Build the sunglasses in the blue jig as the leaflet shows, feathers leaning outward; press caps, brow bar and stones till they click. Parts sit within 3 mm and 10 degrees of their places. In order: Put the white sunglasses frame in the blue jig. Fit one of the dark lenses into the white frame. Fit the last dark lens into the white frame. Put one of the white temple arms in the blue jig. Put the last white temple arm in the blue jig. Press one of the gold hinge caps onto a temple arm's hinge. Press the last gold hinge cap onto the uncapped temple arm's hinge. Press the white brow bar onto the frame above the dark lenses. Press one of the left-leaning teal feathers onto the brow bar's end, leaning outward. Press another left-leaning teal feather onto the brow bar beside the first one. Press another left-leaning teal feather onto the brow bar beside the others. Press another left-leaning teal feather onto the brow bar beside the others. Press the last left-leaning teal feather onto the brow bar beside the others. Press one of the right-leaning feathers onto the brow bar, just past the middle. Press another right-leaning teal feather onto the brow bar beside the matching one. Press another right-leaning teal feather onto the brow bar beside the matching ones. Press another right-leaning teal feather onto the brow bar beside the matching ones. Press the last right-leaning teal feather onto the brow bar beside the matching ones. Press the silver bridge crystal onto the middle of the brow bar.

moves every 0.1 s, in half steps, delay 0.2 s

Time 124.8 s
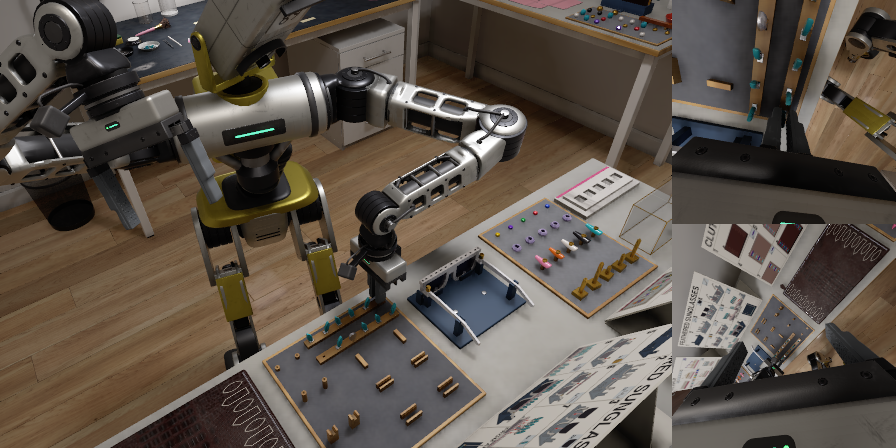C541 R444590366530590468406534506110e369583391 L508689414500600500443500582004e568622454

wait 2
L500480500
L500460500
L504448502
L508444503e505468509
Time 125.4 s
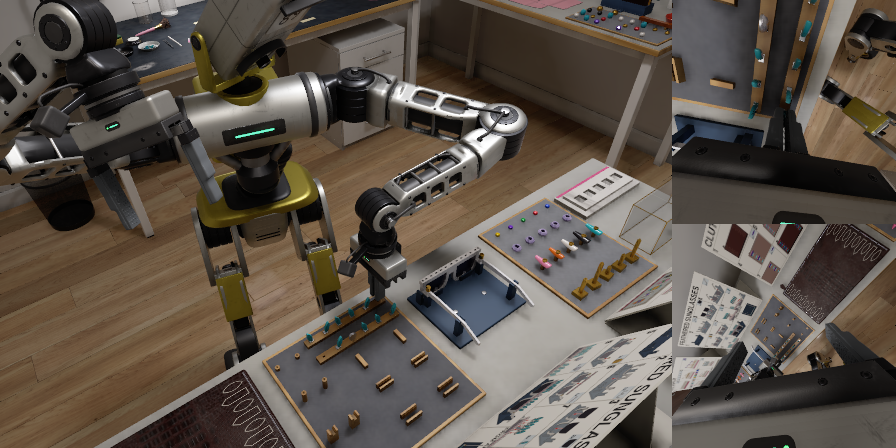C541 R444590366530590468406534506110e369583391 L508685414500600499443501582004e568620454

L512446505
L517450507
L522456510
L528460510
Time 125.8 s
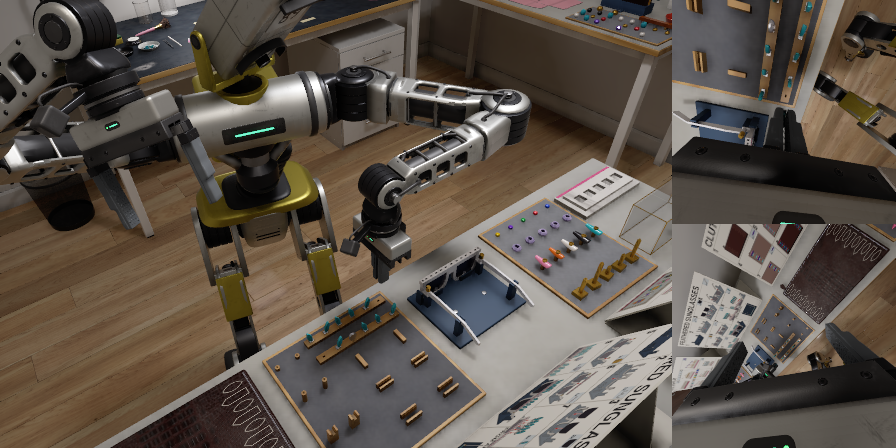C541 R444590366530590468406534506110e369583391 L511673415500600499443501582004e570614457

L532468512
L537472515
L541478517
L546482519
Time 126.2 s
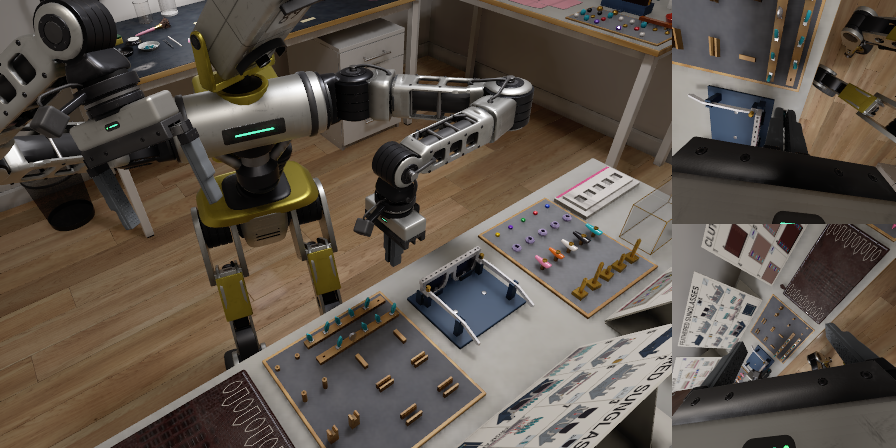C541 R444590366531590468406534506110e369583391 L518665418500600499443500582004e572612465

L553488520
L561492524
L576496529
L588500534502500499500
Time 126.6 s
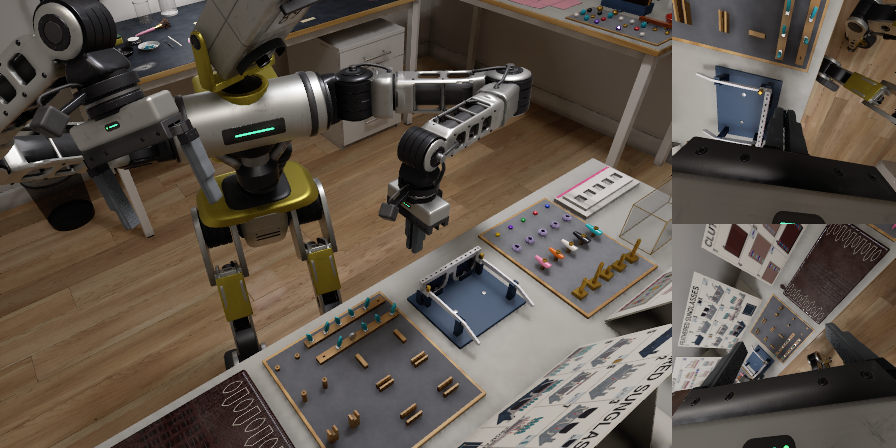C541 R444590366531590468406534506110e369583391 L530662422500600500443500582004e575612478

L595500539
L594500537
L579506532
L558512524
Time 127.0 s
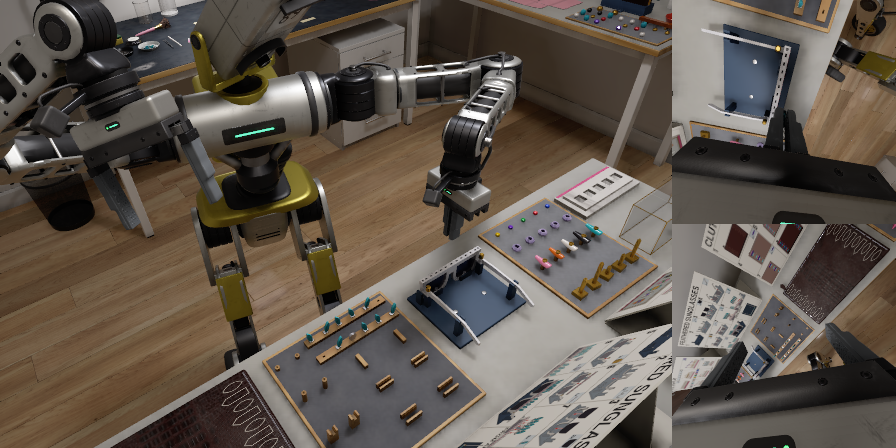C541 R444590366531590468406534506110e369583391 L550662430500600500443500582004e575615497

L535528512
L518542505500502500500
L507544502
L501536502
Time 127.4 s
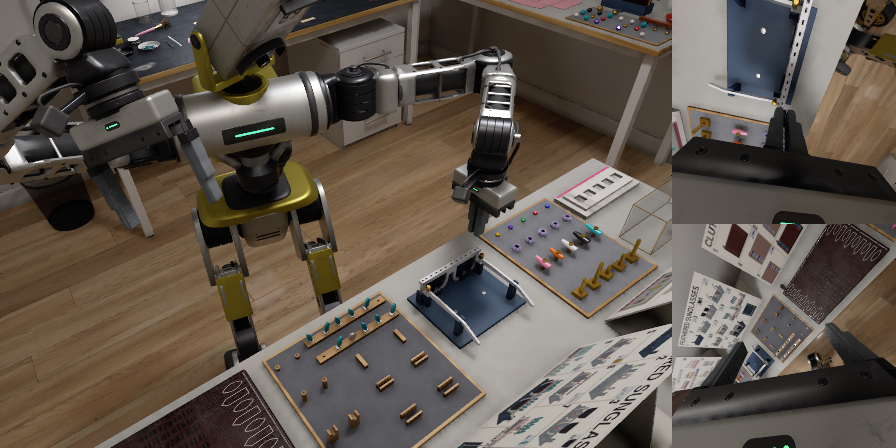C541 R444590366531590468406534506110e369583391 L559668434500600500444500583004e574616504

L500520500
hold
hold
hold
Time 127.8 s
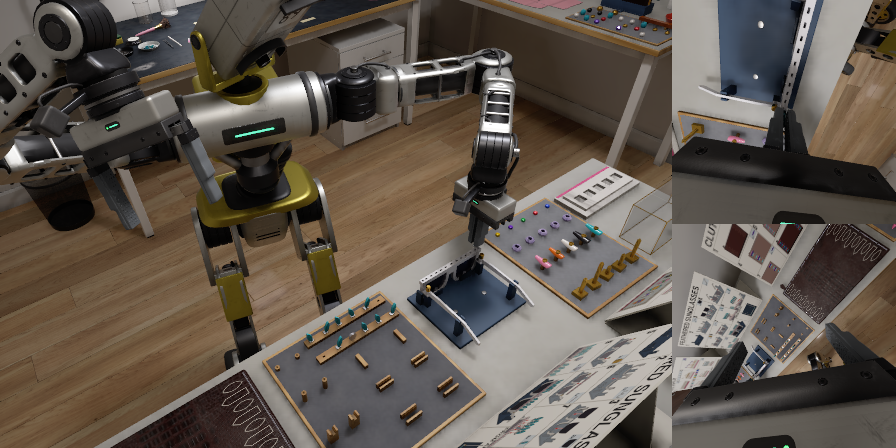C541 R444590366530590468406534506110e369583391 L559673434500600500444500583004e574616504

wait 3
L500502500
L500506500
L500510500
L500510500
L498508501
L498508501
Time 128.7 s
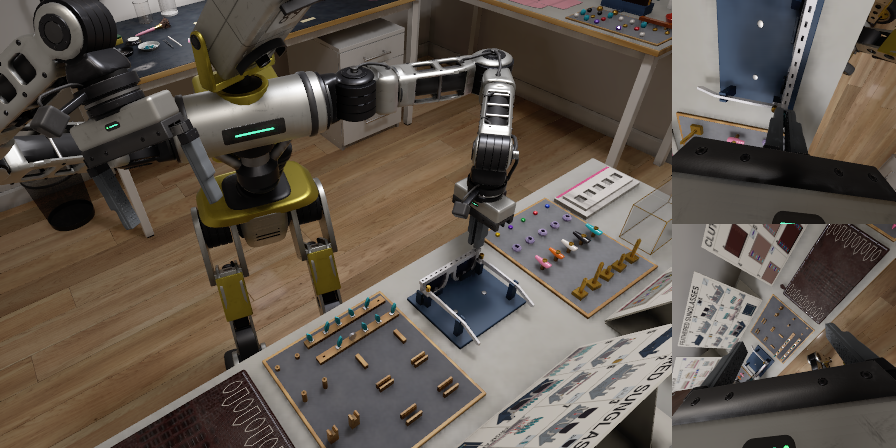C541 R444590366530590468406534506110e369583391 L559675434500600500444500583004e574616504

L500510500
L500512500
L500514500
L500518500
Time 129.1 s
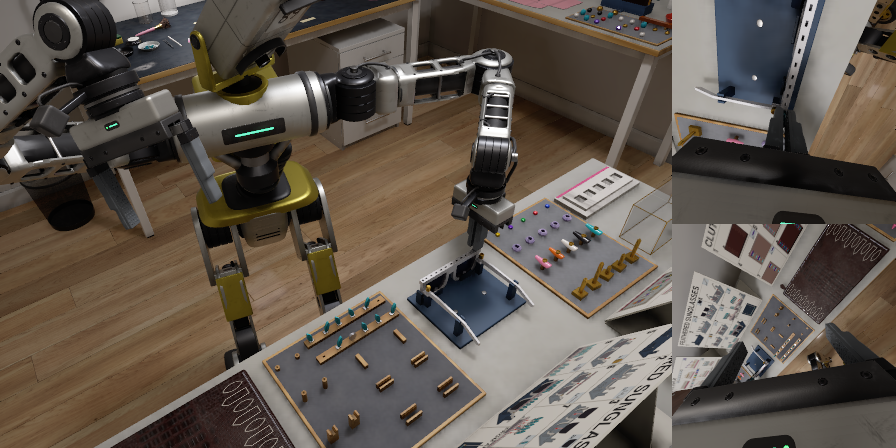C541 R444590366531590468406534506110e369583391 L559675434501600500444500583004e574616504

L500518500
L500518500501500502500
hold
hold
L498510501501500502510
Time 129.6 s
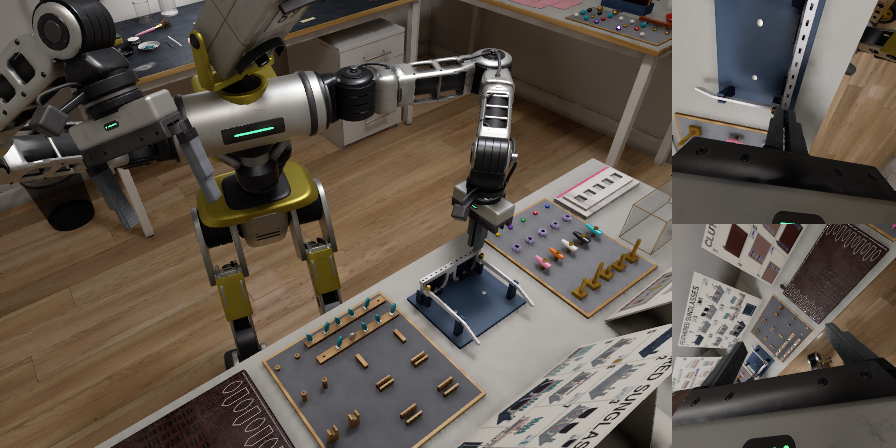C541 R444590367531590468406534506110e369583390 L559676434501600500444500583004e574616504

L498502501
L500498500500500500500
hold
hold
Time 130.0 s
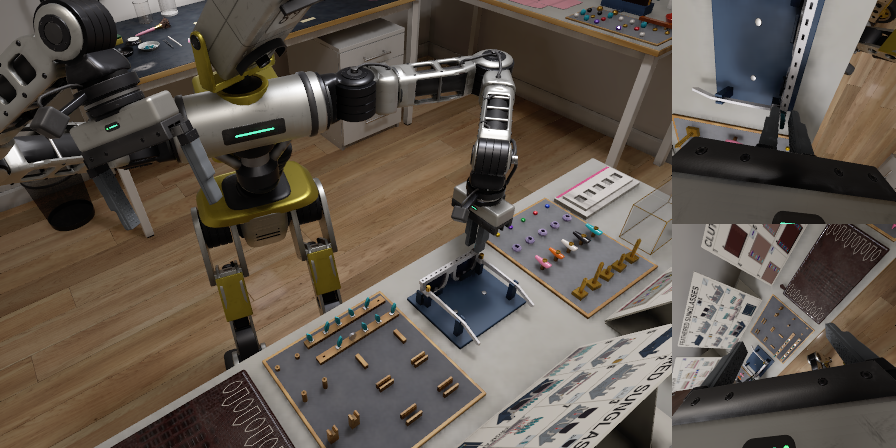C541 R444590366530590468406534506110e369583390 L559676434500600501444499583014e574617504

hold
hold
hold
L500482500
L499462498
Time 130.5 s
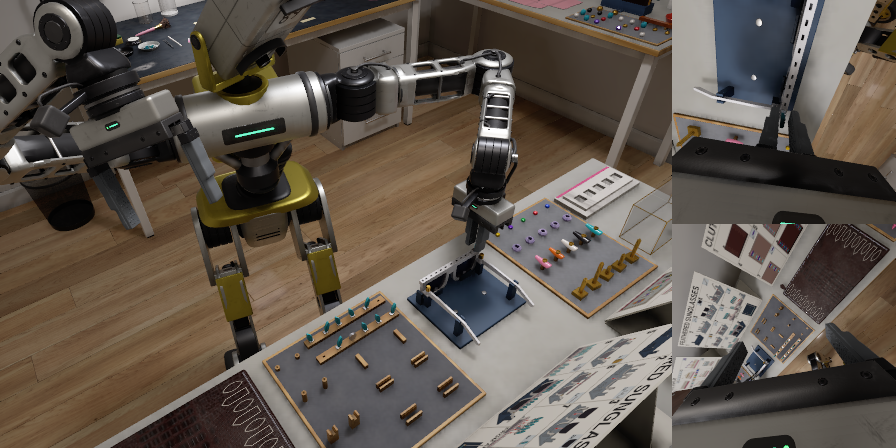C541 R444590366530590468406534506110e369583391 L559676434500600501444500583014e574616504

L493452495
L488452492
L480460486
L467474478
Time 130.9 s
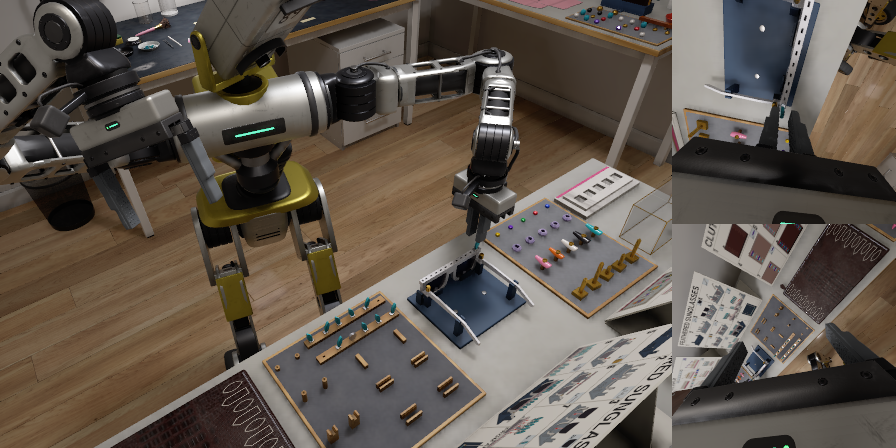C541 R444590366530590468406534506110e369583391 L558666433500600500444500583014e574616503

Re500502500 L451486468e507488451
L439494461500500500503
L423498448
L407502440498498501504
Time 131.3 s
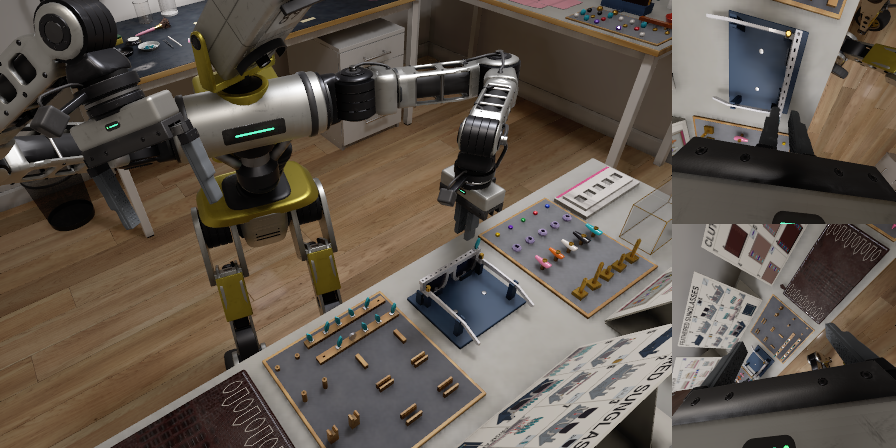C541 R444590366530590468406534506110e369583390 L548662426501600500444500583014e576613492

L405502440
L409500444500500500505
L424502453e476490409
L439506461498498501500e476492430
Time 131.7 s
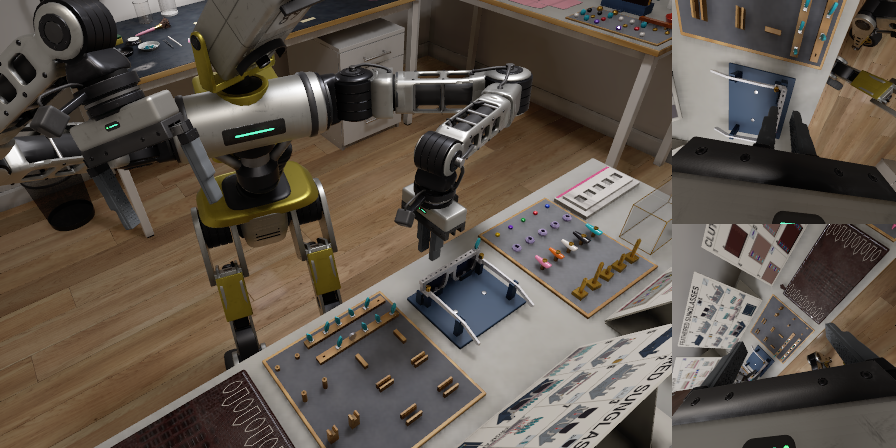C541 R444590366530590468406534506110e369583391 L527662414501600500443500582019e573612469

L455514470e482498452
L465524478
L476538484
L486548491
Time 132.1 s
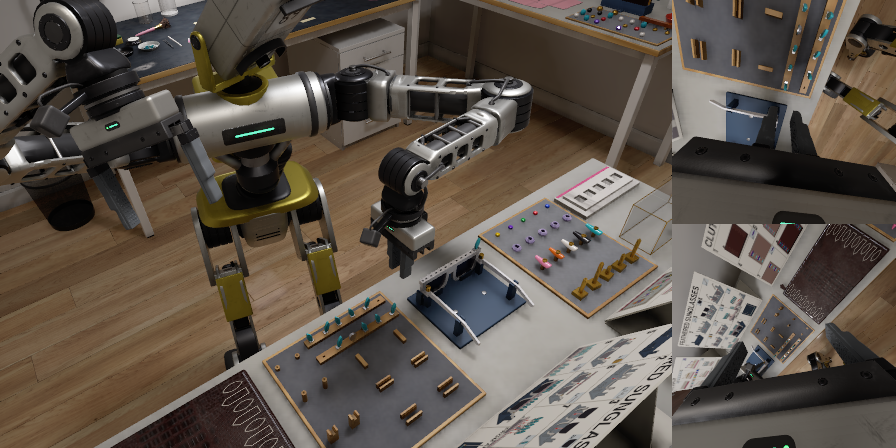C541 R444590366530590468406534506110e369583390 L516665407501600500442500582019e569611456

L493558495
L499564498
L500554500
L500536500
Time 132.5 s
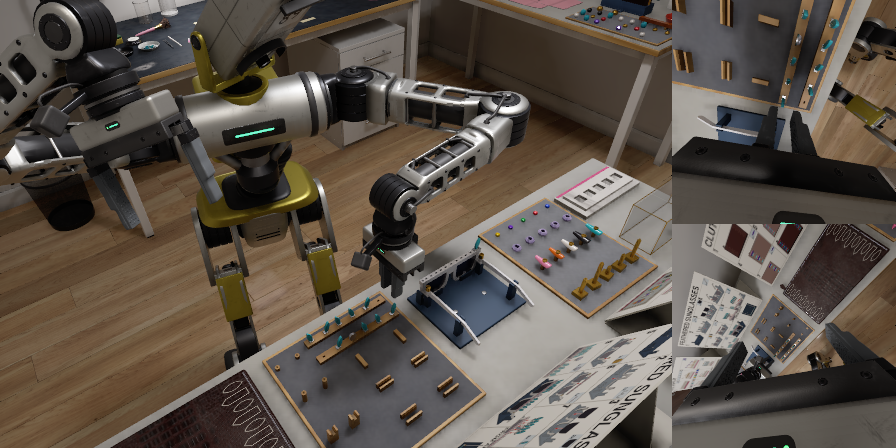C541 R444590366530590468406534506110e369583391 L514678405500600500443500582019e568617453

L500518500
hold
hold
L500500500
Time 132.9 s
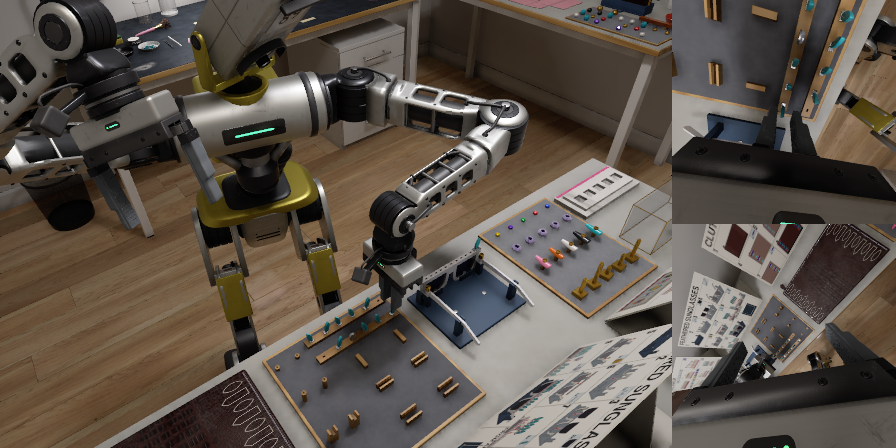C541 R444590366530590468406534506110e369583390 L514683405500600500443501582019e568619453

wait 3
L500514500
L502528499501502502495
L502532499
L500526503500500500500
L500514503
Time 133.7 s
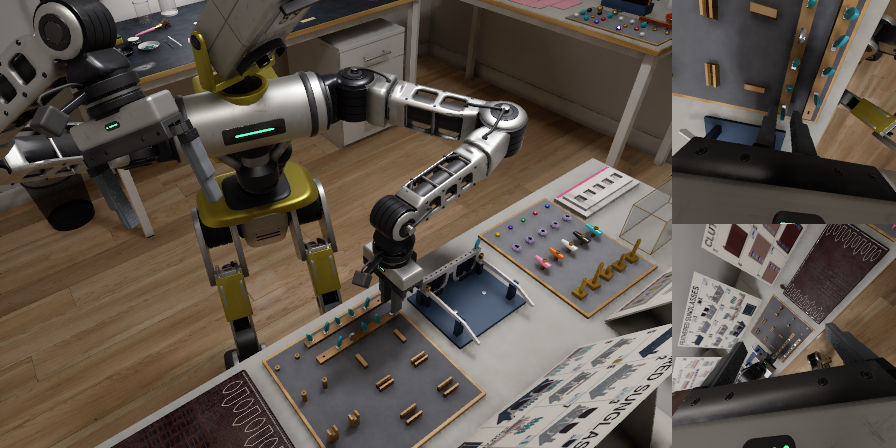C541 R444590366530590468406534506110e369583391 L514687405500600500443500582014e567621453

L500504500
hold
L500500500500500500486
hold
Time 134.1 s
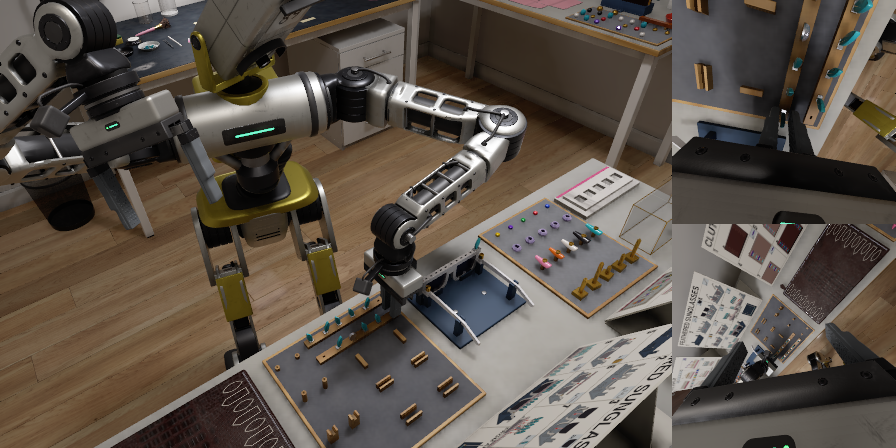C541 R444590366530590468406534506110e369583391 L514689405500600500443500582014e567622453

hold
hold
hold
hold
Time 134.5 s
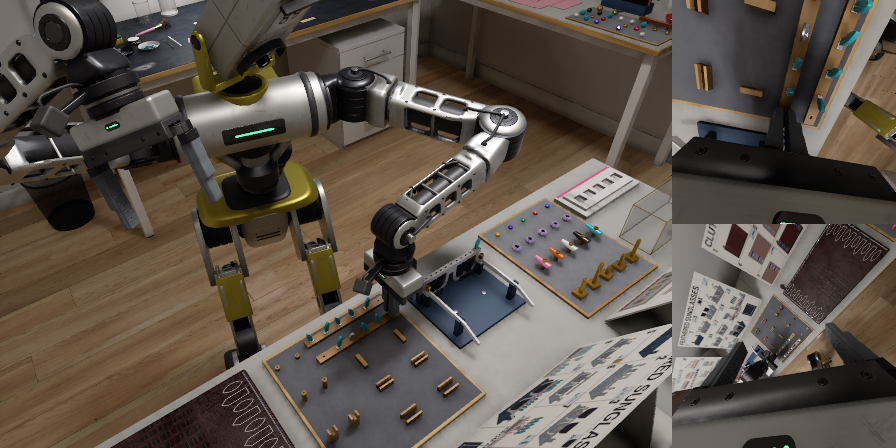C541 R444590366530590468406534506110e369583391 L514689405500600500443500582004e567622453

L500480500e499486498
L500460500e503476500
Re501502502 L503448500e505474506
L507446505e508476509
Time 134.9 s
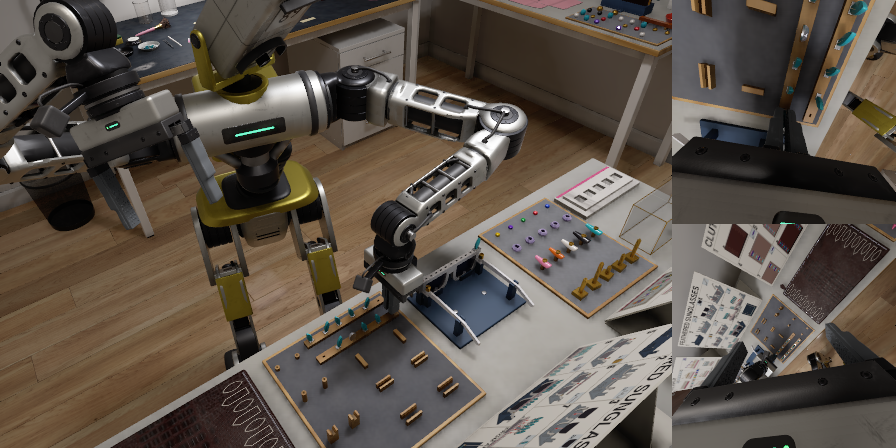C541 R444590366530590468406534506110e369583390 L514685405500600500443500582004e568619453

L511444506
L514452509
L519456513
L523462514
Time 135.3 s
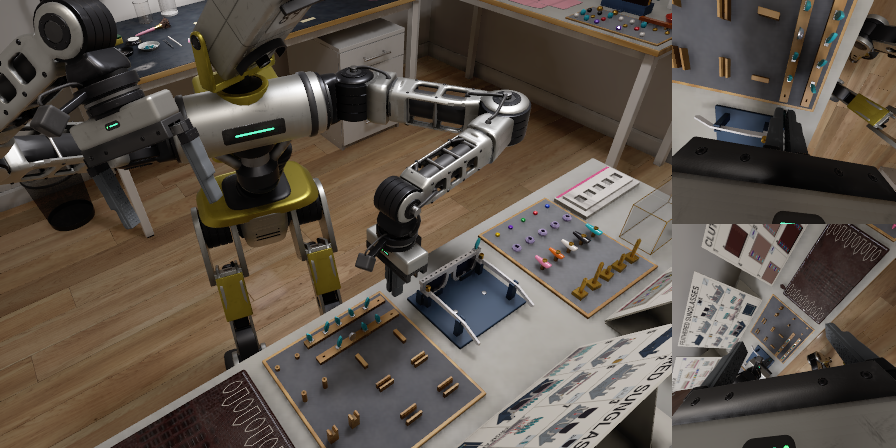C541 R444590366530590468406534506110e369583391 L517673407500600500443500582004e569614456

L529466517
L531472520
L535476522
L539482527
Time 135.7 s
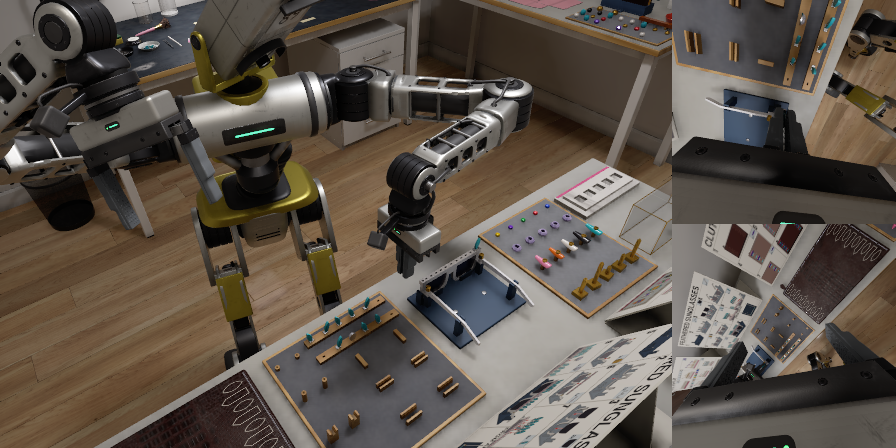C541 R444590366531590468406534506110e369583391 L523666411500600500443500582004e572612464

L545488530
L550490530
L561494537
L572498546502502499500
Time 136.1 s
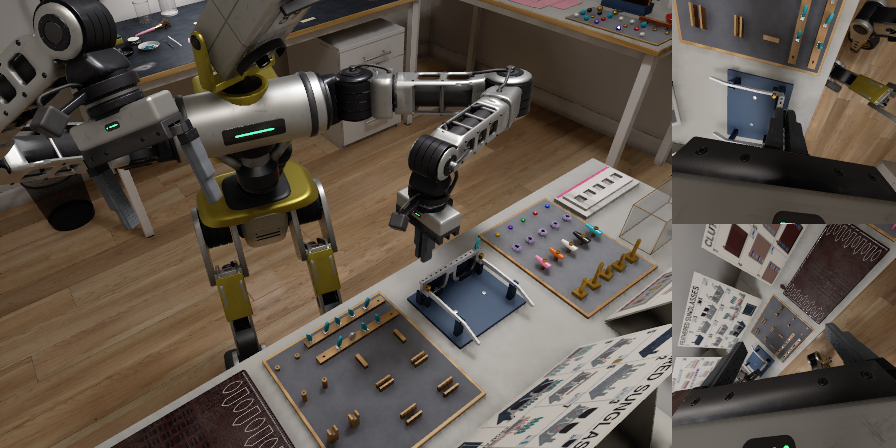C541 R444590366531590468406534506110e369583391 L533662417500600500443500582004e575612475

L577500552
L577502552
L565508541
L548514530
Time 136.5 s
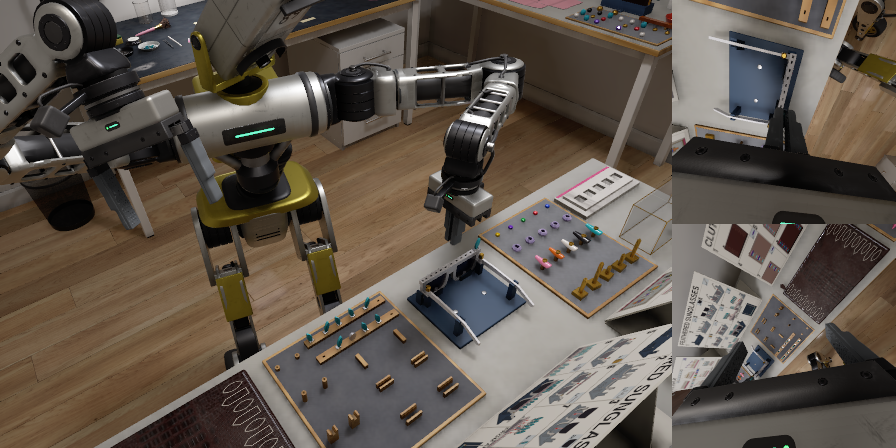C541 R444590366531590468406534506110e369583391 L549662427500600500444500583004e576614494

L529530517
L515544508500500500500
L505544503
L501534502
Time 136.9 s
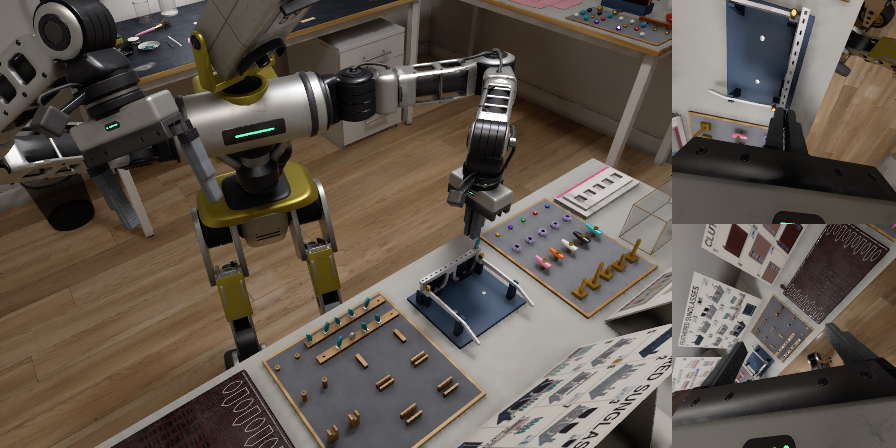C541 R444590366531590468406534506110e369583391 L556668432500600501444500583004e575616501

L500518500
hold
hold
L500500500
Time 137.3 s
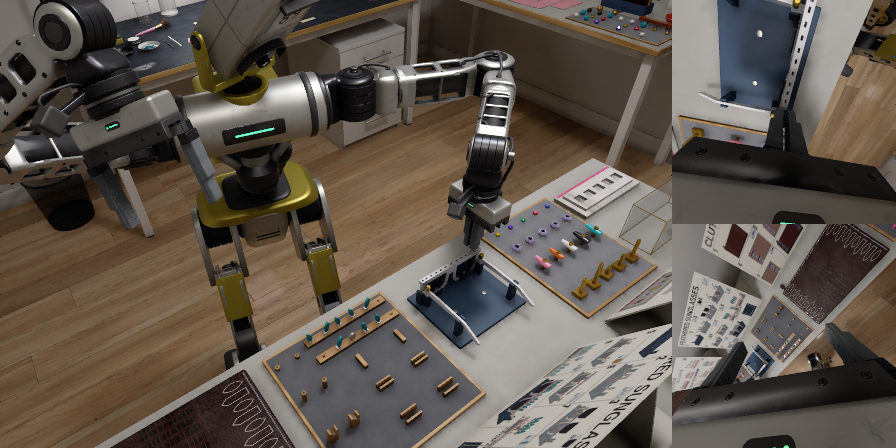C541 R444590366530590468406534506110e369583391 L557673432500600500444500583004e574616502

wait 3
L500502500
L500506500
L500508500
L499510498
L499510498
L500510500
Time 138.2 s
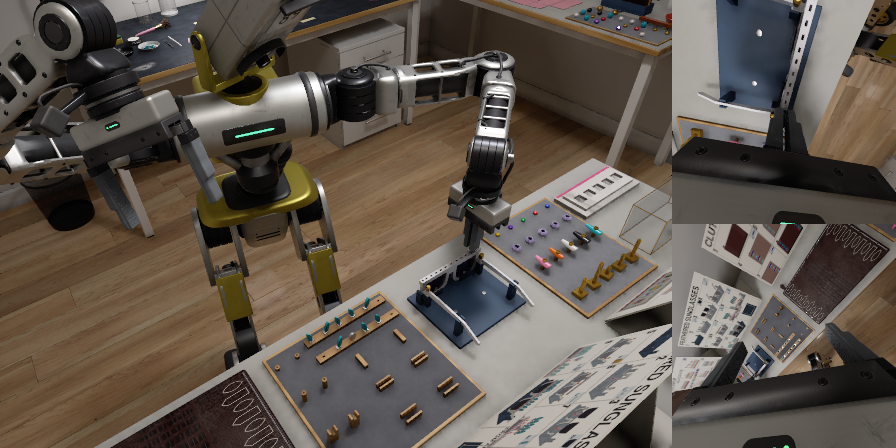C541 R444590366530590468406534506110e369583391 L557674432500600500444500583004e575617502

L500510500
L498512501
L498516501
L498520501
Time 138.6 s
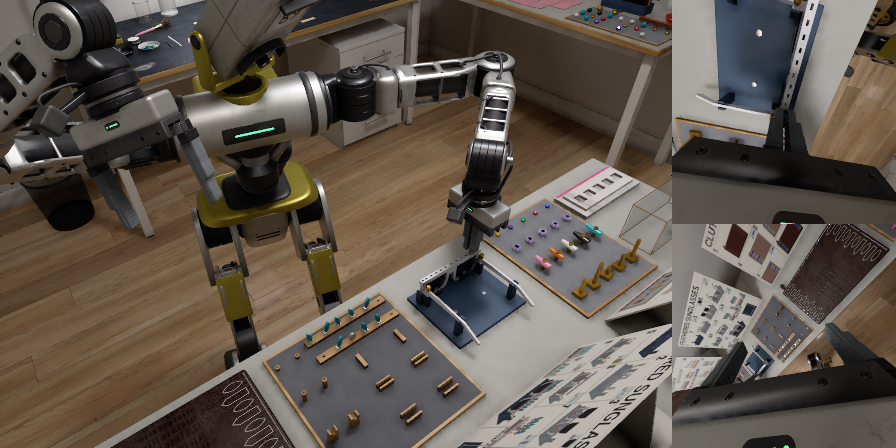C541 R444590366531590468406534506110e369583391 L557676432501600500444500583004e575617502

L500520500
hold
hold
L498510501501500502510
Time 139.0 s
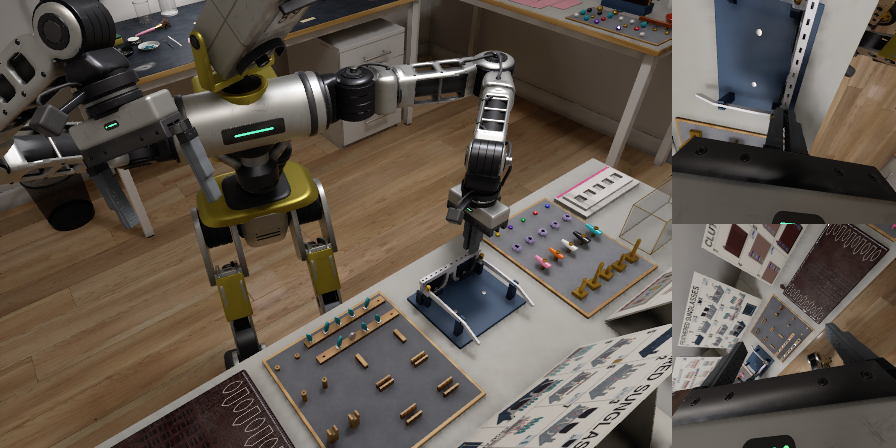C541 R444590367531590468406534506110e369583391 L557676432501600500444500583004e575617502

L498502501
L500498500
hold
hold
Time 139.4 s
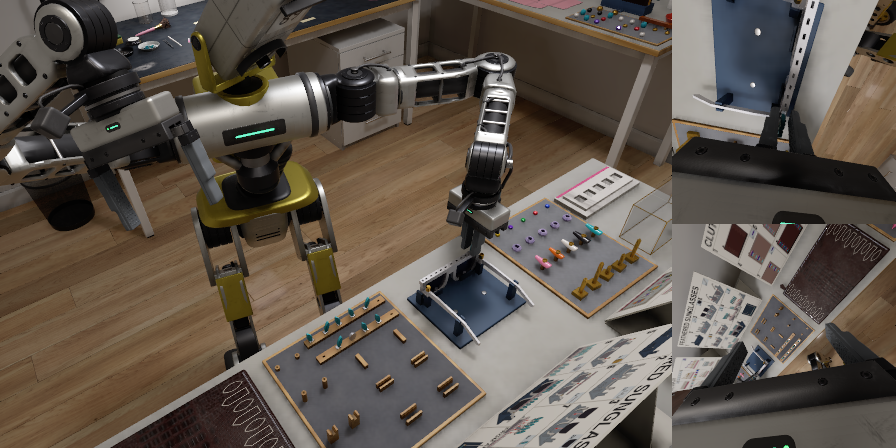C541 R444590366530590468406534506110e369583391 L556676432500600501444499583014e575617501

hold
hold
hold
L500480500
L499458498
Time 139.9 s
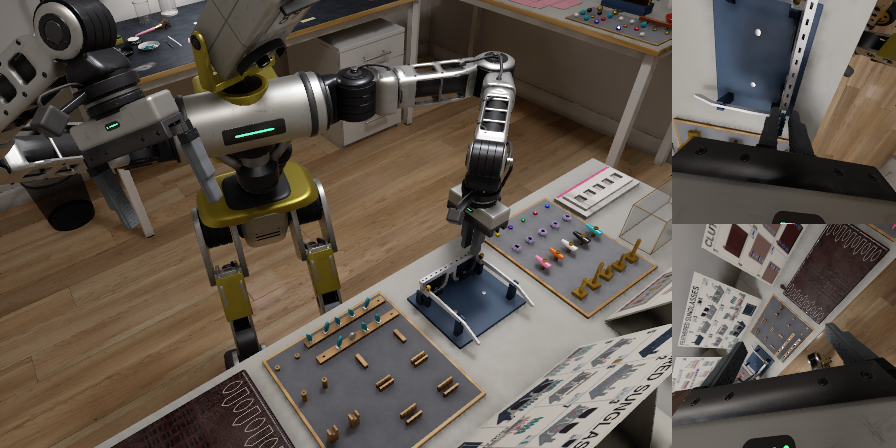C541 R444590366530590468406534506110e369583391 L556676432500600501444500583014e575617502

L495450497
L486450493
L474460488
L459474483
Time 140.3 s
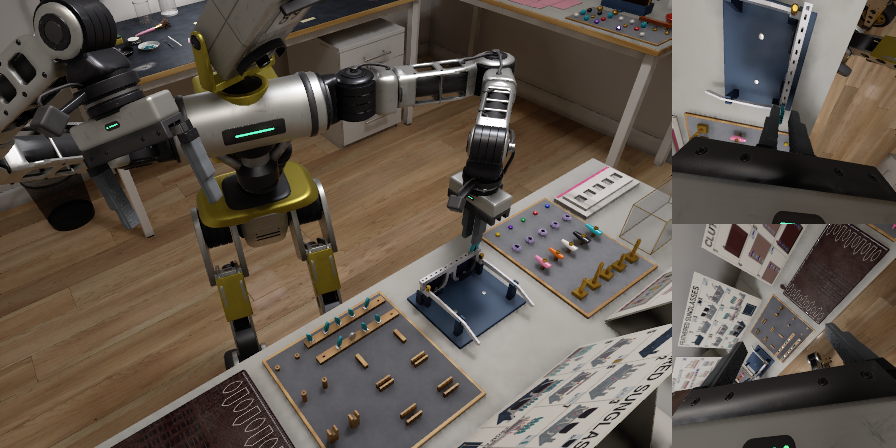C541 R444590366530590468406534506110e369583391 L555666432500600501444500583014e575616500

L441488475e503486452
L424496468500500500503e504482435
L406500460
L391502455
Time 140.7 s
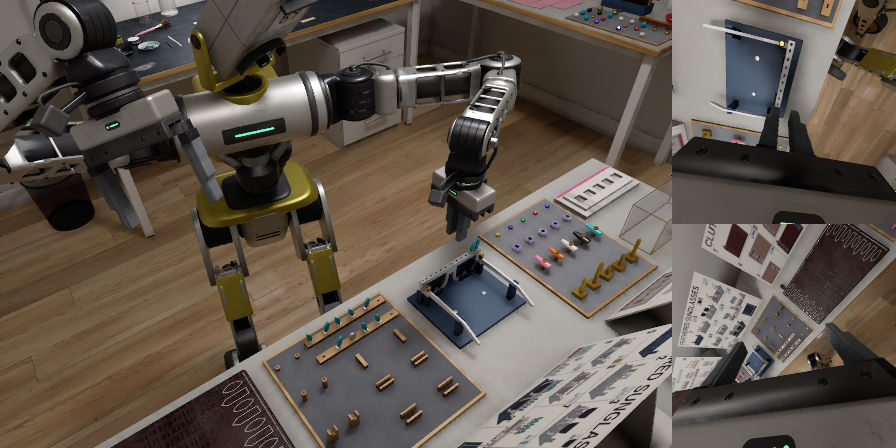C541 R444590366530590468406534506110e369583391 L543662426501600500444500583017e576613490

L387500453498498501500
L390500453
L405502461e465484400
L424504468500500503503e465486421
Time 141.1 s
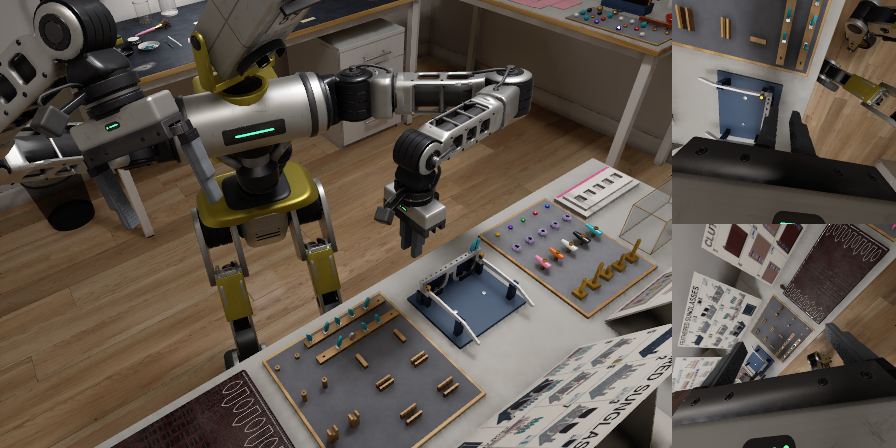C541 R444590366530590468406534506110e369583391 L518662416501600500443500582017e572611464

L442510476e468500440
L454522481
L470536487500500500500
L481546490
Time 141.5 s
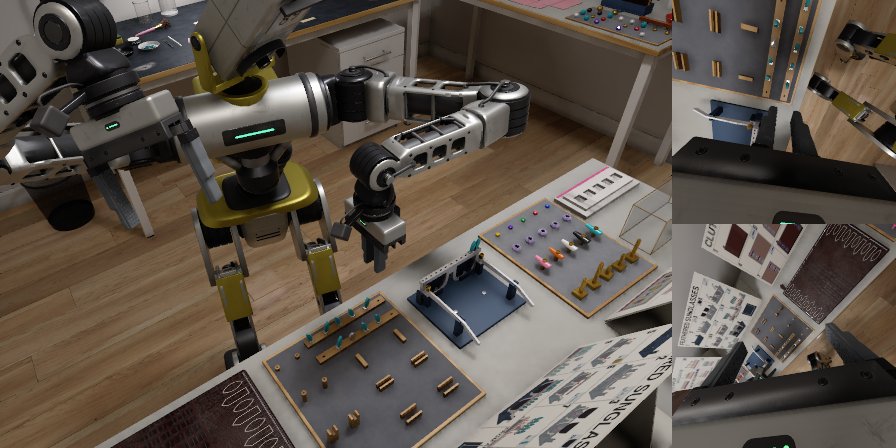C541 R444590366530590468406534506110e369584391 L504665411500600500443500582020e565610450

L490560495
L497568500
L500556500
L500538500
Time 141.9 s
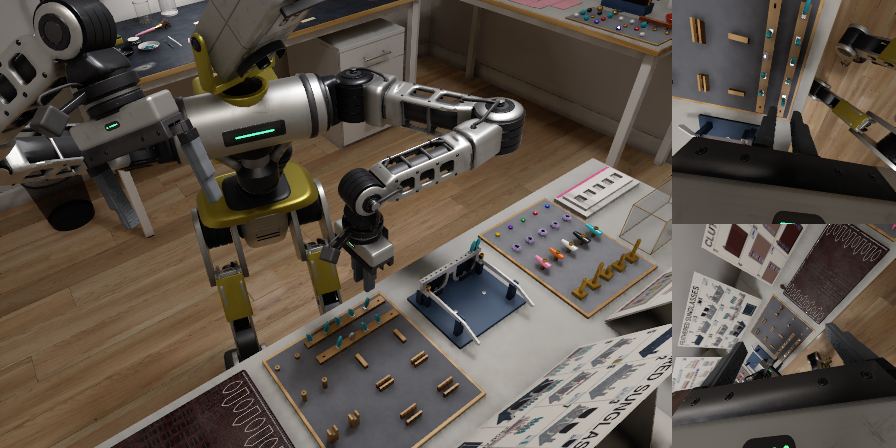C541 R444590366530590468406534506110e370583391 L502677409500600501443500582020e563616446

L500520500
hold
hold
hold
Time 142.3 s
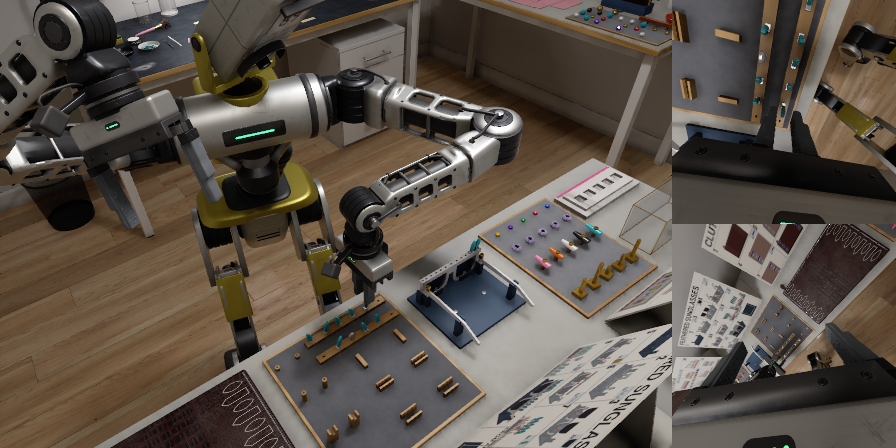C541 R444590366530590468406534506110e369583391 L502683409500600500443500582020e563619446

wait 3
L500516500500500500497
L500530500498500501494
L498532501
L500524500e499502498
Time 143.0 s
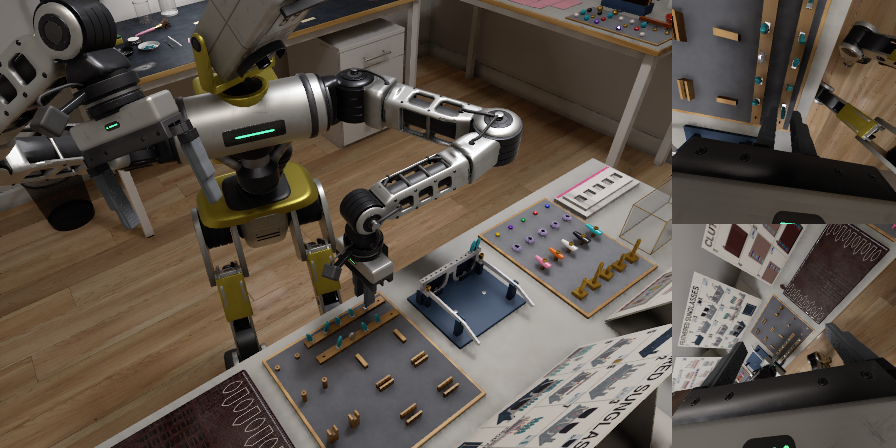C541 R444590366530590468406534506110e369583391 L502686409500600500443500582014e563621446

L500514500e497498497
Le500498500
hold
L500500500500500500486
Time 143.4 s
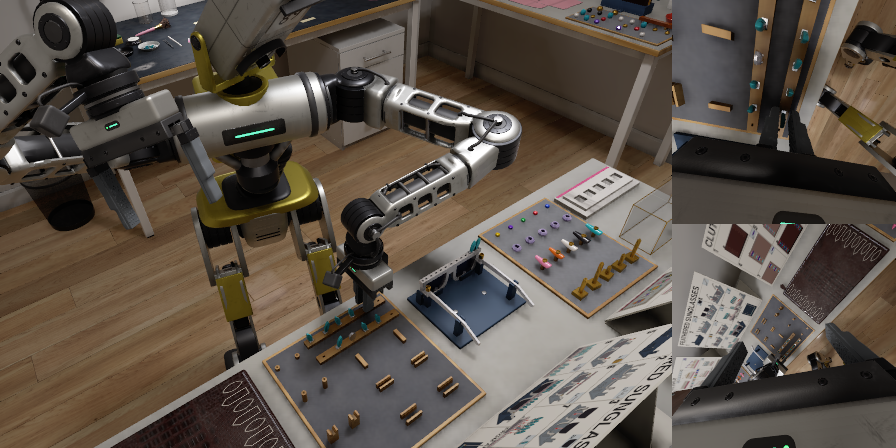C541 R444590366530590468406534506110e369583391 L502689409499600500443500582014e563621446

hold
hold
hold
hold
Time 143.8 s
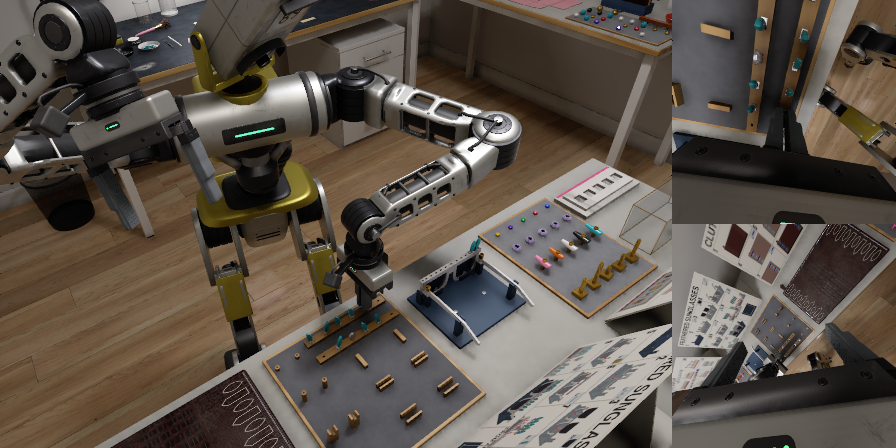C541 R444590366530590468406534506110e369583391 L502689409499600500443500582004e563621446

hold
L500480500
L500458500
L504446502
L508444503
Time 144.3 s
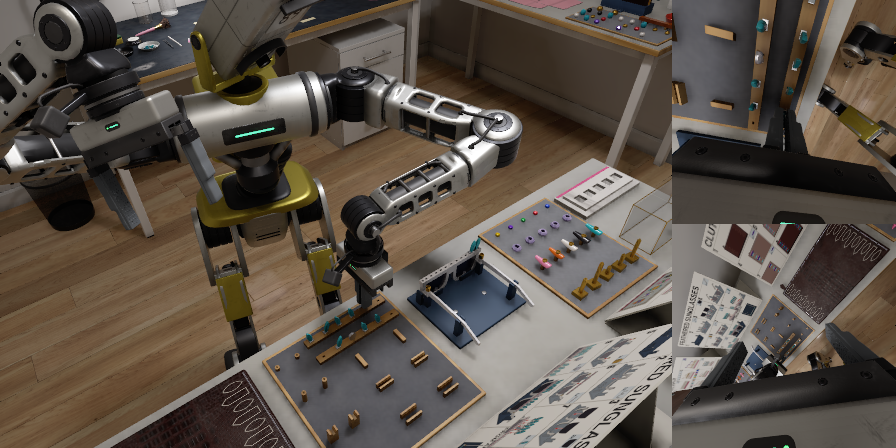C541 R444590366530590468406534506110e369583391 L502685409499600500443500582004e563619446

L512446505
L518450505
L524454509
L529460512
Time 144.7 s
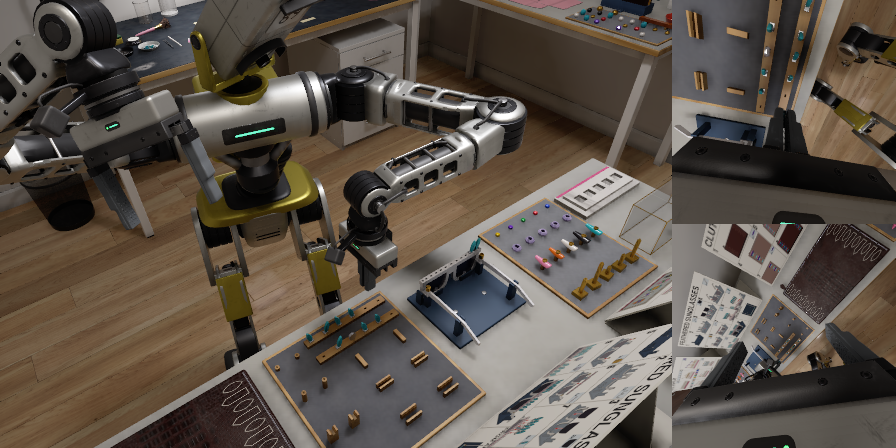C541 R444590366531590468406534506110e369583391 L504673410499600500443500582004e566614450

L533468513
L537472515
L541478517
L547484520
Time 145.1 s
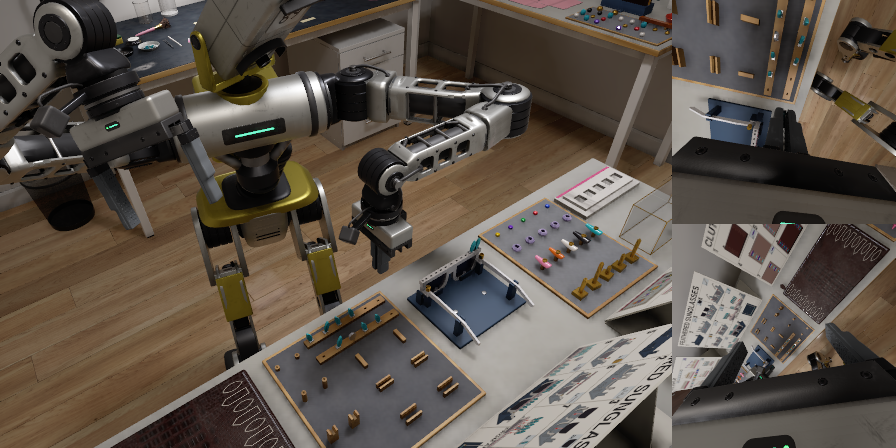C541 R444590366531590468406534506110e369583391 L512665413499600500443500582004e569611458

L554488522
L561492524
L577496531
L594500537502502499500
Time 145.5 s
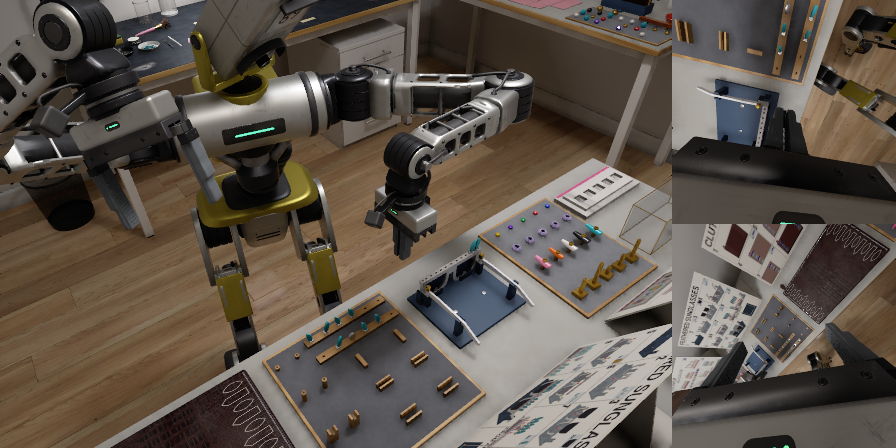C541 R444590366531590468406534506110e369583391 L523662418499600500443500582004e574611470

L599500540
L598500539
L582506532
L558514524
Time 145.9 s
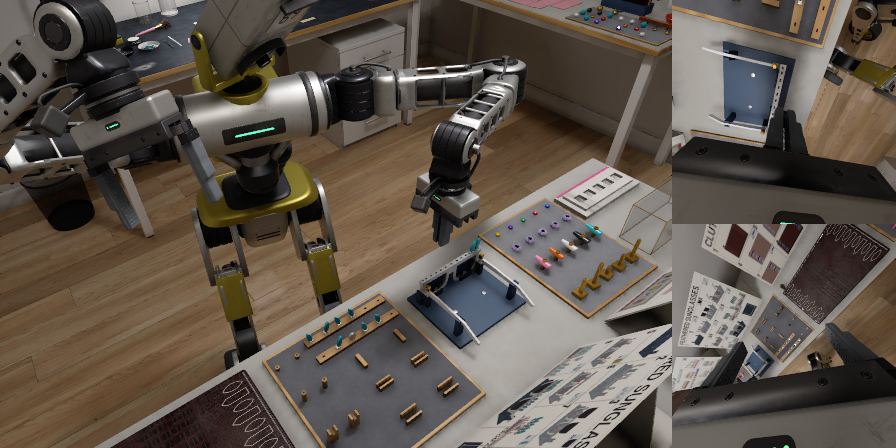C541 R444590366531590468406534506110e369583391 L545662426499600500444500583004e576614492

L536528514
L518542508
L507544502
L500536500
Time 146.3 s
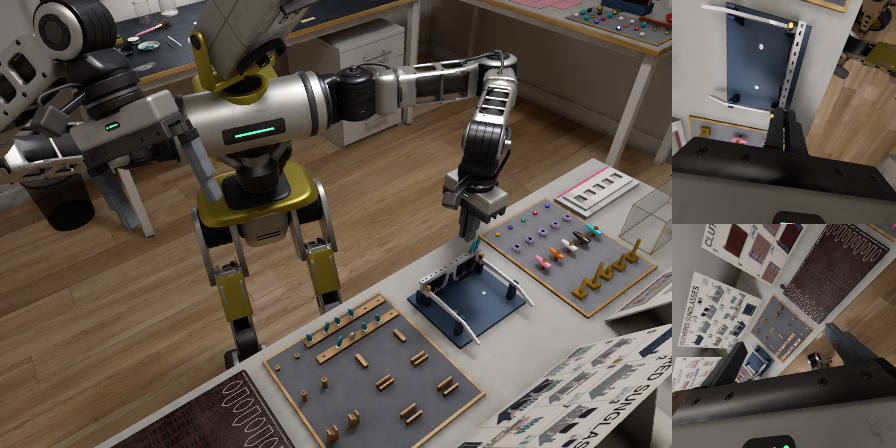C541 R444590366531590468406534506110e369583391 L554668430500600500444499583004e575616499

L500522500
hold
hold
hold
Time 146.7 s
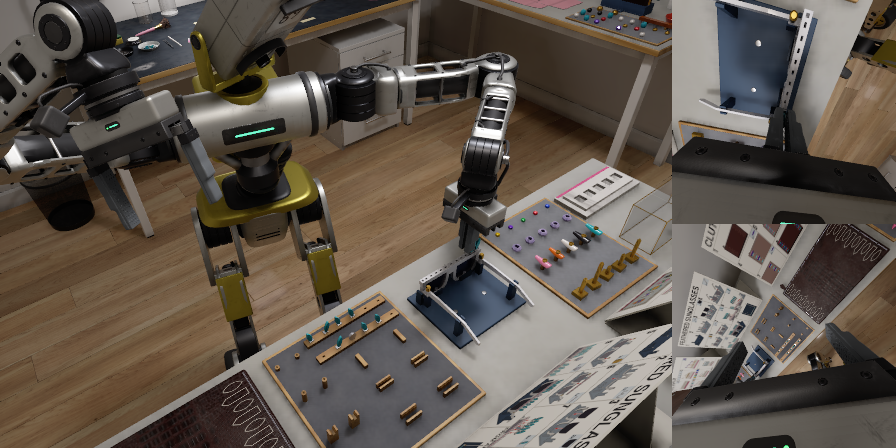C541 R444590366530590468406534506110e369583391 L554673430500600500444500583004e575616499

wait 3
L499502498
L499506498
L500510500
L500512500
L500512500
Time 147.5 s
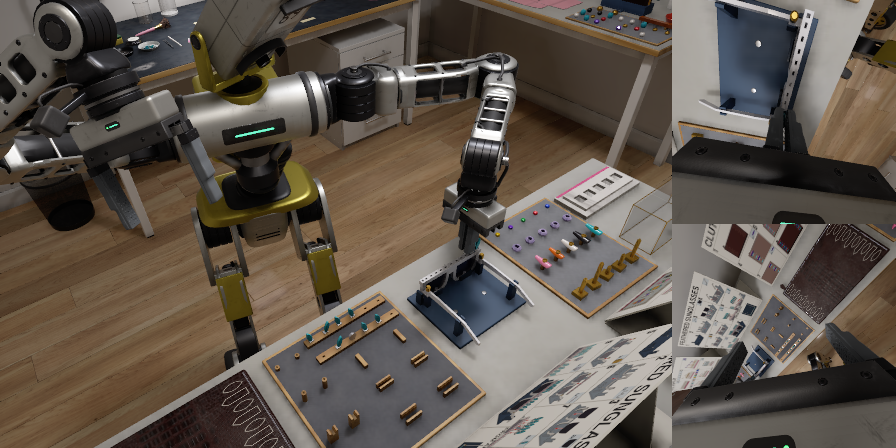C541 R444590366530590468406534506110e369583391 L554674430500600500444500583004e575616499

L500512500
L500512500
L498518501
hold
